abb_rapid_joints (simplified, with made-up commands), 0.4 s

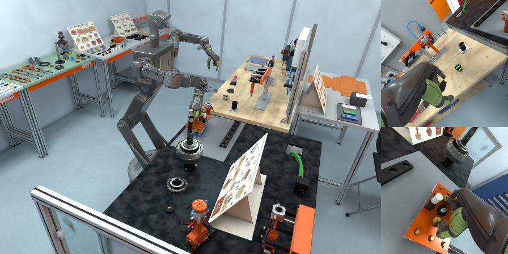R joints 97 29 -114 109 80 -100 166, 423 -176 945, 2 7 -100, 8 -99 -7, 30, tips 16 16 107, 16 77 107, 7 43 73, -10 41 65, -22 39 58. L joints 81 113 -75 134 89 -57 15, 316 399 1066, 0 -1 -100, -99 17 0, 34, tips 15 -13 124, 15 -80 125, 6 -43 74, -10 -40 66, -21 -39 60. Torso joints 467. Base. Camera 939 -1588 1834, -31 78 -54, 92 39 3
T_ROB_R: MoveAbsJ [97.5,28.6,-114.1,109.2,80.2,-100.2,166.3], v10, fine, tool0;
T_ROB_R: g_MoveTo 29.5;
T_ROB_R: Set_thumb [15.7,15.7,107.0];
T_ROB_R: Set_index [16.0,77.2,107.4];
T_ROB_R: Set_middle [6.7,43.4,73.1];
T_ROB_R: Set_ring [-10.2,40.7,64.6];
T_ROB_R: Set_little [-21.7,38.8,57.8];
T_ROB_L: MoveAbsJ [81.3,112.9,-74.8,134.2,88.8,-56.6,14.6], v10, fine, tool0;
T_ROB_L: g_MoveTo 33.6;
T_ROB_L: Set_thumb [15.3,-13.3,124.3];
T_ROB_L: Set_index [15.4,-80.3,125.4];
T_ROB_L: Set_middle [6.2,-43.4,74.5];
T_ROB_L: Set_ring [-9.7,-40.2,66.0];
T_ROB_L: Set_little [-21.4,-38.8,59.5];
Set_torso [467.2];
Set_base [0.0,0.0,0.0];

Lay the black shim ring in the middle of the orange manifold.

T_ROB_R: MoveAbsJ [101.2,29.8,-112.2,110.8,83.6,-103.0,165.2], v100, fine, tool0;
T_ROB_R: g_MoveTo 31.5;
T_ROB_R: Set_thumb [15.7,15.5,107.0];
T_ROB_R: Set_index [15.2,79.3,107.5];
T_ROB_R: Set_middle [6.7,43.4,73.7];
T_ROB_R: Set_ring [-10.1,40.7,67.8];
T_ROB_R: Set_little [-20.7,38.8,59.8];
T_ROB_L: MoveAbsJ [81.2,113.1,-75.3,134.0,88.8,-56.1,14.0], v10, fine, tool0;
T_ROB_L: g_MoveTo 33.8;
T_ROB_L: Set_thumb [15.8,-13.5,124.3];
T_ROB_L: Set_index [16.0,-79.8,124.8];
T_ROB_L: Set_middle [6.2,-43.6,74.8];
T_ROB_L: Set_ring [-9.7,-40.3,66.3];
T_ROB_L: Set_little [-21.2,-38.9,59.4];
Set_torso [468.7];
Set_base [0.0,-0.3,-0.1];
